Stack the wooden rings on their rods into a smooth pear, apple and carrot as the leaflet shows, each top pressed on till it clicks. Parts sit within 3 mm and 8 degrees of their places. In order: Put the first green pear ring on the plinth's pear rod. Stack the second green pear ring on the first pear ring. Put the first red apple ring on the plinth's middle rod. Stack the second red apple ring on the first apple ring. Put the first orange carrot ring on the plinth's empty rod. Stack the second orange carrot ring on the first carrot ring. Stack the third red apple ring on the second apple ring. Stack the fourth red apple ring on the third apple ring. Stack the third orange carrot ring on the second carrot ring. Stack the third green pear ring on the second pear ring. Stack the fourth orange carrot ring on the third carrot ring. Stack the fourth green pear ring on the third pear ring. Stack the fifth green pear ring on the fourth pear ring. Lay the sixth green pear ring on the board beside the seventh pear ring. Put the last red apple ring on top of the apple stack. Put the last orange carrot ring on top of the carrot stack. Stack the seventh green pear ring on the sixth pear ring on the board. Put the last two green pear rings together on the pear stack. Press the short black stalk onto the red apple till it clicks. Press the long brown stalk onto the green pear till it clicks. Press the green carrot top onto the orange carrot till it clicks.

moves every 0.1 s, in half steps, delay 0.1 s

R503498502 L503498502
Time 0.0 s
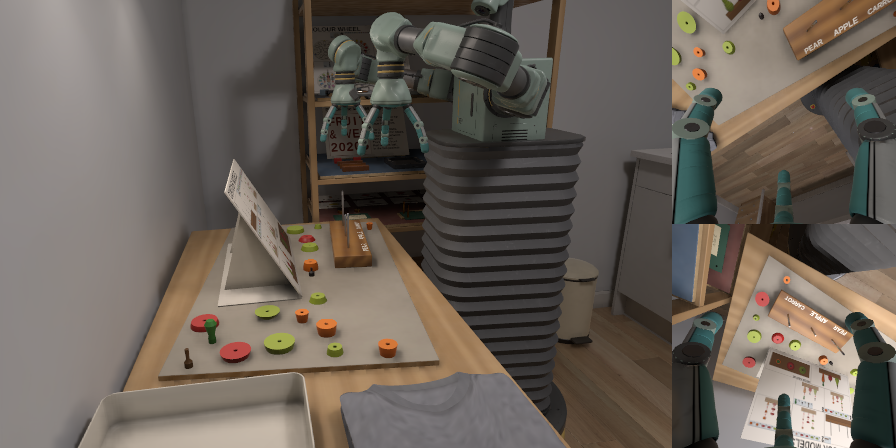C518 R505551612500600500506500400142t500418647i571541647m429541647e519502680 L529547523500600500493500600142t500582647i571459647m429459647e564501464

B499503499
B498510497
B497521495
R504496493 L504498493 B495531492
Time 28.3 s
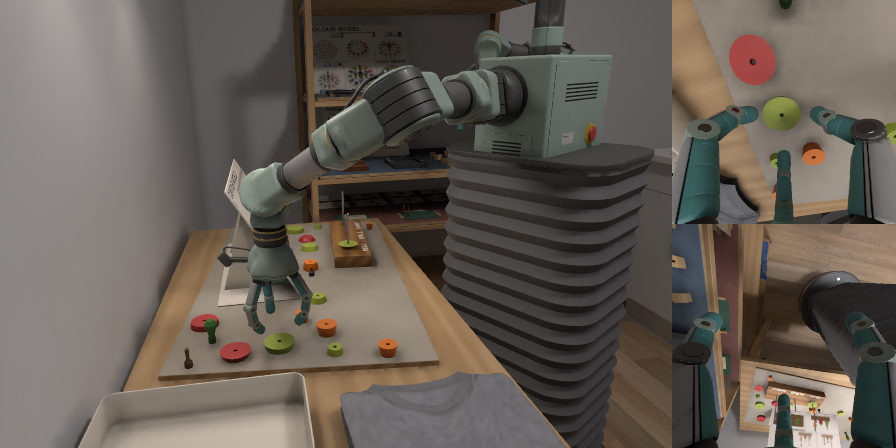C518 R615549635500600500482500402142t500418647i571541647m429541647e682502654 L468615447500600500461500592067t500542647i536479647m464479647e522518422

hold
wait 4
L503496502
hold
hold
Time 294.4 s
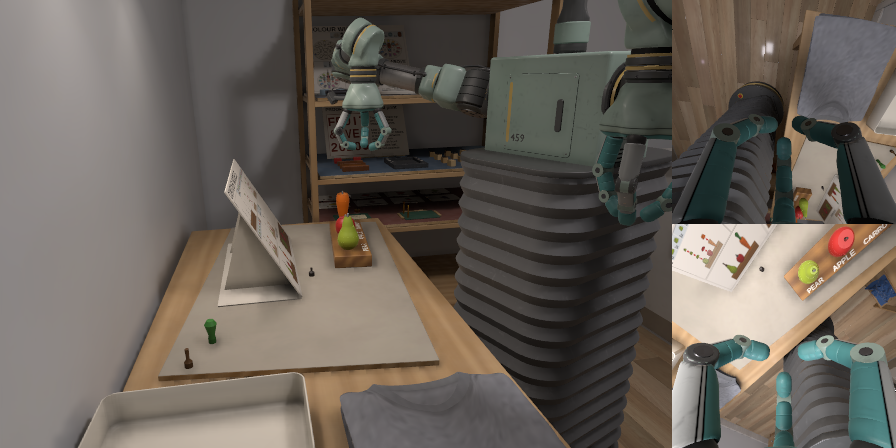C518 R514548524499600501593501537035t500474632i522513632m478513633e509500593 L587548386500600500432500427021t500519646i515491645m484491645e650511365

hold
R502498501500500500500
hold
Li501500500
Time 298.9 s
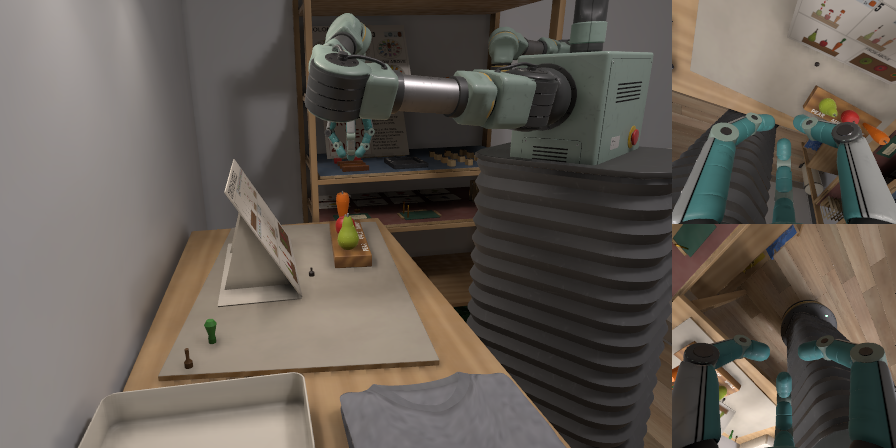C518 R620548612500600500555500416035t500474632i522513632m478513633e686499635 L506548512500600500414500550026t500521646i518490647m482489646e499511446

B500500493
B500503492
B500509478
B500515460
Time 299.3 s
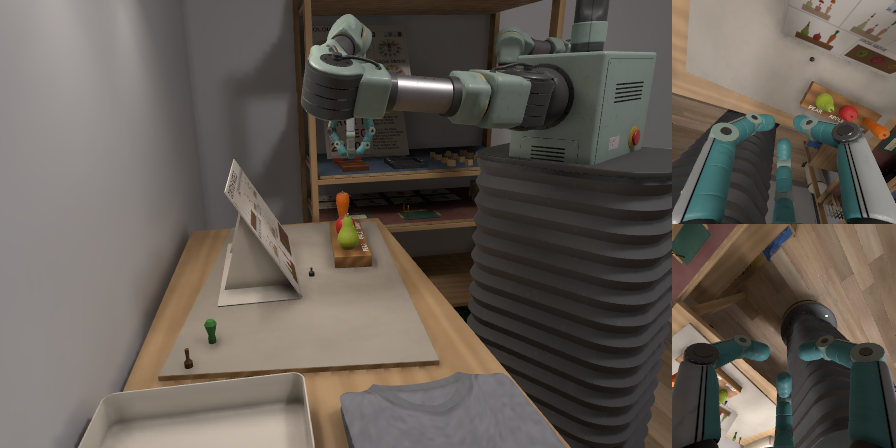C518 R624548612500600500552500414035t500474632i522513632m478513633e690499633 L506548516500600500415500553026t500521646i518490647m482489646e497511450

B501520447
B501522442
B501520445
B501516456
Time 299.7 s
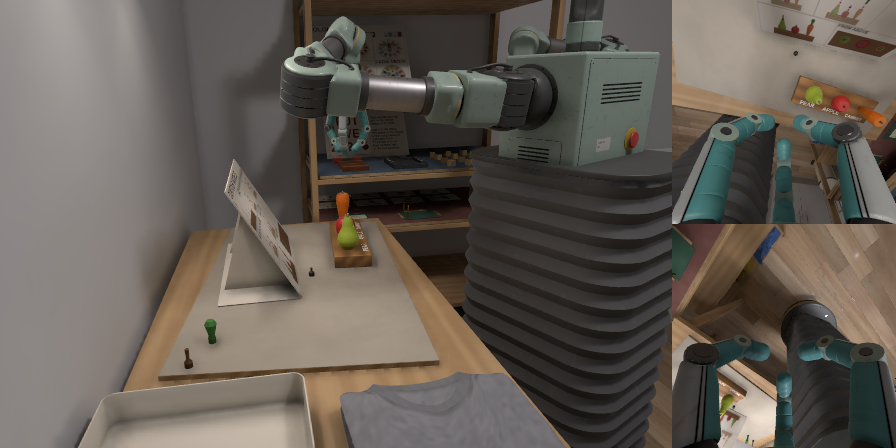C518 R634548607500600500539500408035t500474632i522513632m478513633e702499618 L503548529500600500424500565026t500521646i518490647m482489646e485511465

B501510473
hold
hold
hold
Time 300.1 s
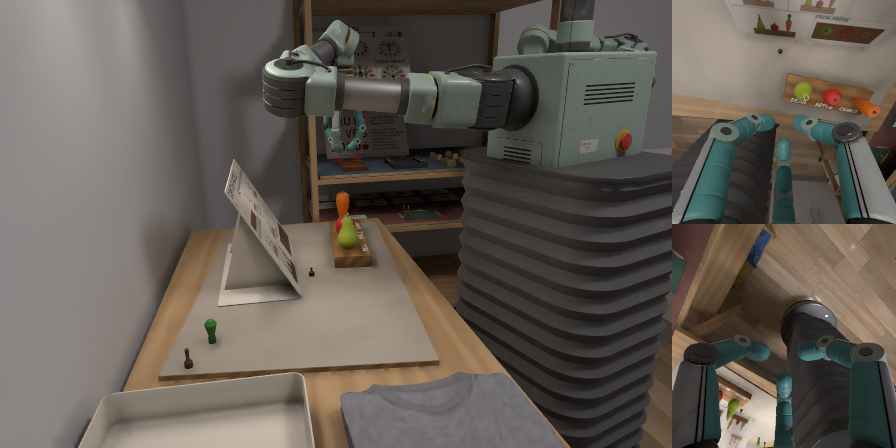C518 R638548604500600500530500405035t500474632i522513632m478513633e708499609 L501548538500600500430501571026t500521646i518490647m482489646e478511476

hold
hold
hold
hold
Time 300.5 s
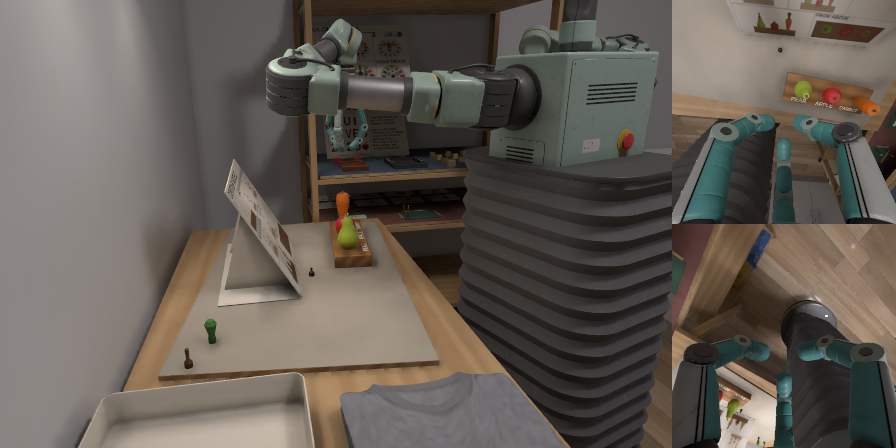C518 R639548604500600500530500405035t500474632i522513632m478513633e708499609 L502548538500600500430500571026t500521646i518490647m482489646e478511476

hold
hold
L483500490500496500500
L460508481502492501500
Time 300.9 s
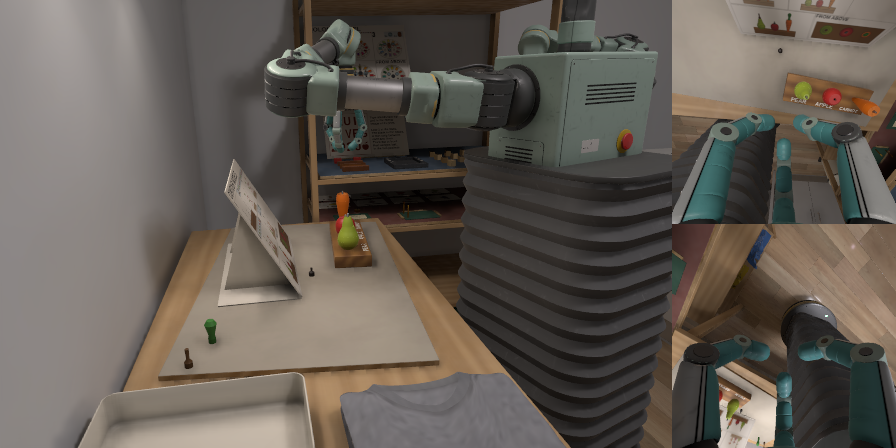C518 R639548604500600500531500405035t500474632i522513632m478513633e708499609 L502548538500600500430500571026t500521646i518490647m482489646e478511476

L434530469502484501500
L421554464502480501500
L424580463500478500500
L433596468500476500500
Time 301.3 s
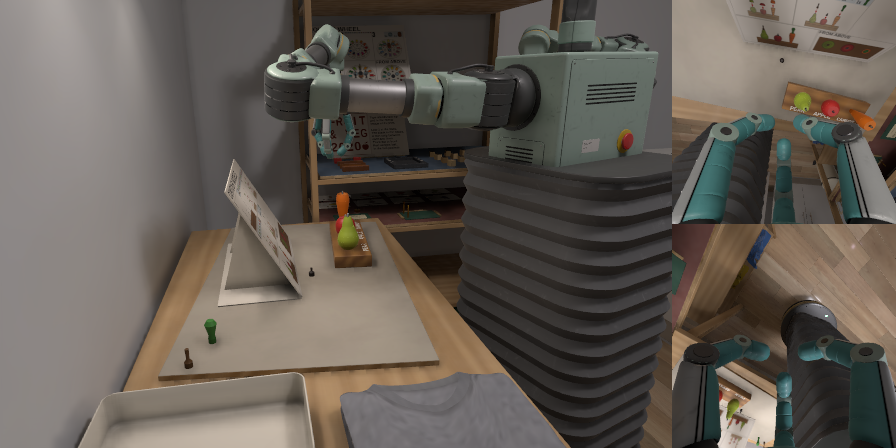C518 R639548604500600500530500405035t500474632i522513632m478513633e708499609 L493552534500600500425500566026t500521646i518490647m482489646e479514468

L447608475499476502500
L460616481499476502500
L472620485501476503500
L479622488502476501500
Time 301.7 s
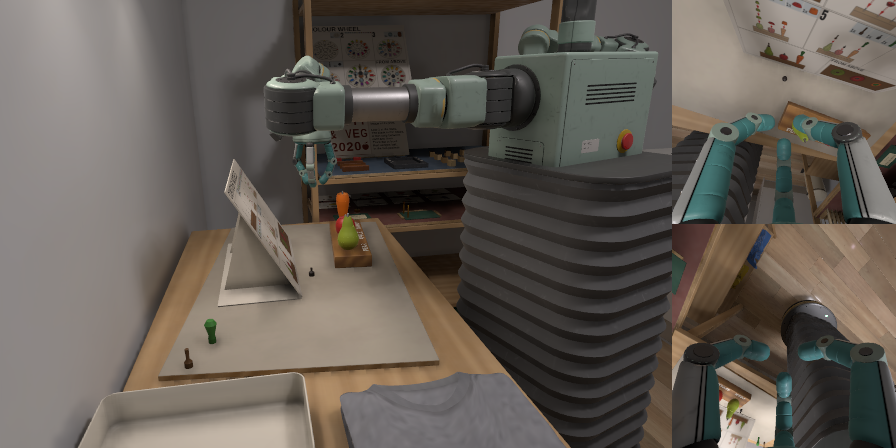C518 R639548604500600500530500405035t500474632i522513632m478513633e708499609 L483569530500600500417500555026t500521646i518490647m482489646e480519460

L486624489502476501500
L489624491500476500500
L492624493500476500500
L495622497502476501500
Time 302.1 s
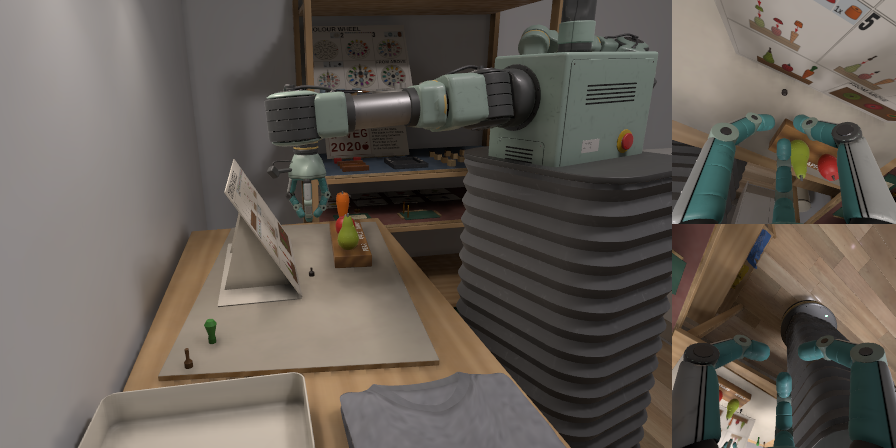C518 R639548604500600500530500405035t500474632i522513632m478513633e708499609 L479590528500600500410500543026t500521646i518490647m482489646e481525458

L498608496502480501500
L499586497502484501500
L501554498
hold
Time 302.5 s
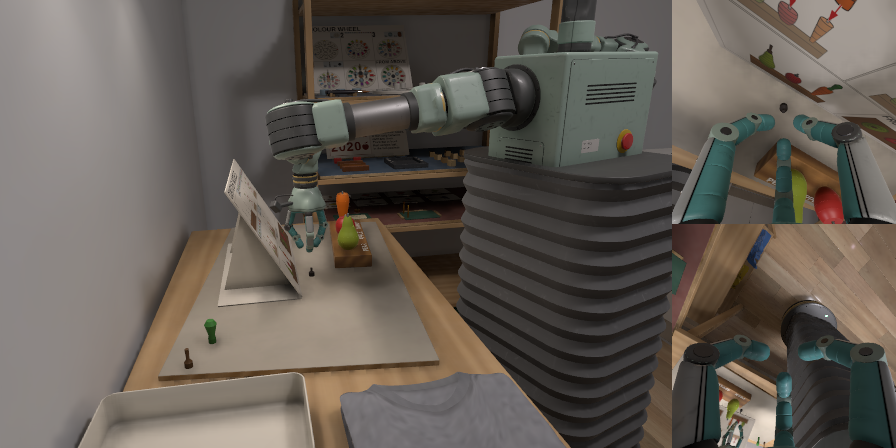C518 R639548604500600500530500405035t500474632i522513632m478513633e708499609 L478609528500600500405500532026t500521646i518490647m482489646e481530460

hold
hold
hold
hold
hold
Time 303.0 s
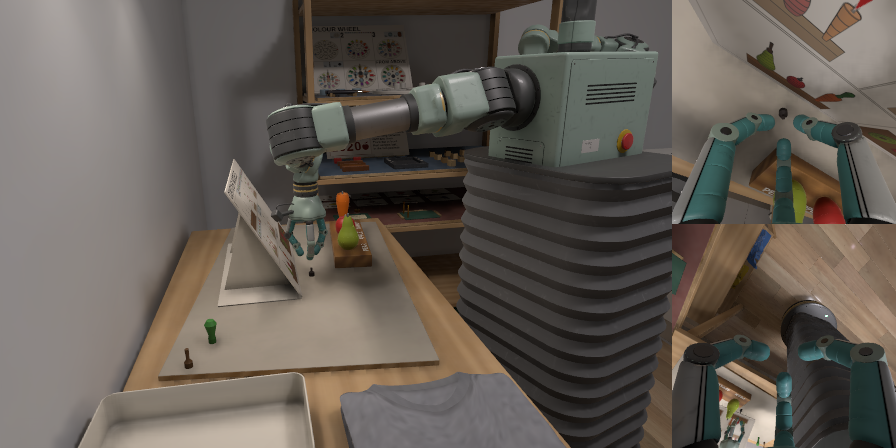C518 R639548604500600500530500405035t500474632i522513632m478513633e708499609 L478613528500600500405500530026t500521646i518490647m482489646e481531461

L503498499
hold
L503498499500498500500
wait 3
L505522503
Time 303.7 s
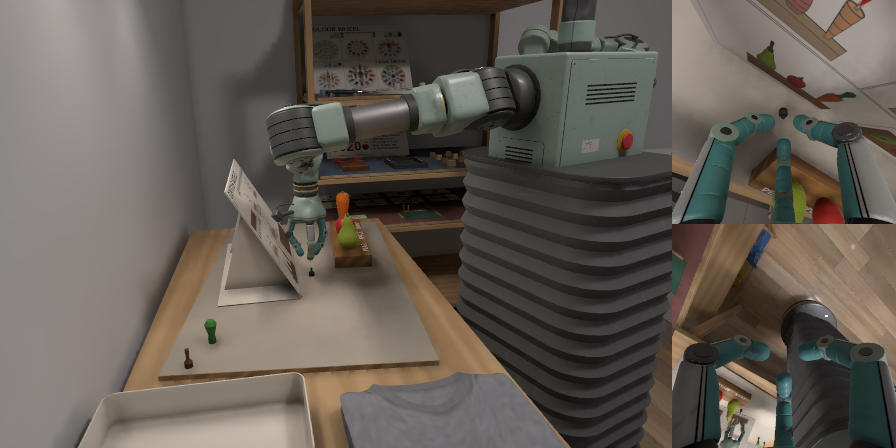C518 R639548604500600500530500405035t500474632i522513632m478513633e708499609 L478613528500600500404500530026t500521646i518490647m482489646e481531461

L509546505e497514524
L509558505e498520527
L505552503
L503536499
